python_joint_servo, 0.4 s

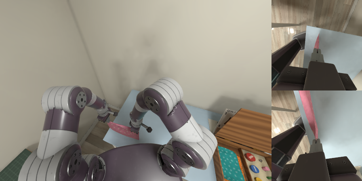R joints -34 3 39 123 1 16 -28, 260 -51 265, -1 -1 -100, 87 -48 -1, 2. L joints -5 4 47 104 0 25 66, 364 163 265, 0 0 -100, 88 -48 0, 2. Torso joints 864. Base. Camera 19 -10 940, 68 -9 -72, -14 -99 0
right.servo_j([-0.599, 0.060, 0.674, 2.142, 0.014, 0.282, -0.480])
right.gripper.move(0.002)
left.servo_j([-0.085, 0.077, 0.815, 1.806, -0.001, 0.440, 1.152])
left.gripper.move(0.002)
torso.move(0.864)
base.move(0.000, 0.000, 0.000)

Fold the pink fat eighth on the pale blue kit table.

right.servo_j([-0.466, 0.231, 0.740, 2.010, 0.005, 0.175, -0.604])
right.gripper.move(0.000)
left.servo_j([-0.132, 0.294, 0.826, 1.621, -0.001, 0.393, 1.199])
left.gripper.move(0.000)
